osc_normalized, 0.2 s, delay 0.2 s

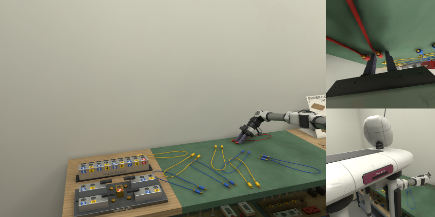R 930 130 17, -2 70 -72, -100 -4 -2, 26. Base. Camera -593 1063 774, 92 -25 -29, -27 -96 -2

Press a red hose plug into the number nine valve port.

[0.000, 0.000, 0.000, 0.000, 0.000, 0.000, 1.00, 0.000, 0.000, 0.000]
